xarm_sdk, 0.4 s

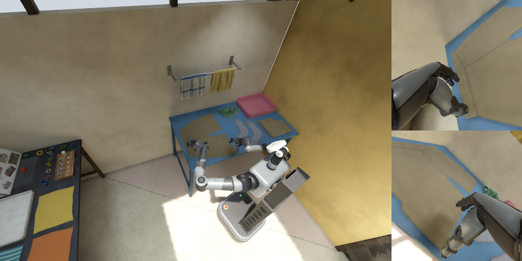R 455 -119 93, 0 -1 -100, 99 -12 0, 96, tips 17 -13 122, 29 106 123, 6 107 125, -18 107 121. L 661 241 106, 0 0 -100, -99 12 0, 60, tips 17 -9 124, 27 -85 125, 6 -85 125, -16 -85 121. Base. Camera -106 828 1469, 52 -41 -75, -58 -81 5
right.set_servo_cartesian([455.4, -118.9, 93.5, -179.8, 0.7, 83.0])
right.set_gripper_position(850)
right.move_thumb(16.8, -12.7, 121.9)
right.move_index(29.1, 106.0, 123.5)
right.move_middle(5.6, 107.0, 124.6)
right.move_ring(-18.0, 106.8, 121.1)
left.set_servo_cartesian([661.4, 240.9, 106.2, -179.9, -0.1, -96.7])
left.set_gripper_position(527)
left.move_thumb(17.1, -8.7, 123.8)
left.move_index(27.0, -84.7, 124.8)
left.move_middle(5.6, -84.7, 124.6)
left.move_ring(-16.0, -85.4, 121.1)
base.move(0.0, 0.0, 0.0)

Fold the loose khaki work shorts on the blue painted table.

right.set_servo_cartesian([457.3, -116.7, 80.1, -179.8, 0.7, 82.5])
right.set_gripper_position(678)
right.move_thumb(16.9, 1.3, 123.5)
right.move_index(27.7, 90.3, 124.8)
right.move_middle(5.6, 91.6, 124.6)
right.move_ring(-16.7, 92.0, 121.2)
left.set_servo_cartesian([663.1, 242.6, 90.9, -179.8, -0.3, -97.6])
left.set_gripper_position(529)
left.move_thumb(17.2, -8.3, 123.9)
left.move_index(26.9, -84.9, 124.8)
left.move_middle(5.6, -84.9, 124.6)
left.move_ring(-16.4, -85.6, 121.1)
